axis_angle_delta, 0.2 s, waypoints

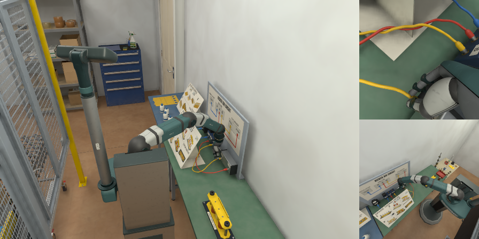R 334 -553 64, -59 -7 -81, 80 4 -59, 5, tips 19 37 124, 25 55 126, 4 58 124. Base. Camera -968 7 1234, 84 -18 -52, -21 -98 0

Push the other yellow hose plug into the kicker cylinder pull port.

position: -0.1 0.1 0.0; rotation: -0.87 -0.45 -0.20 0.8; gripper: 0.0; thumb: 0.2 4.0 -2.4; index: -0.7 -2.4 -1.2; middle: 0.1 -2.0 -1.1
base: 0.0 0.0 -0.1
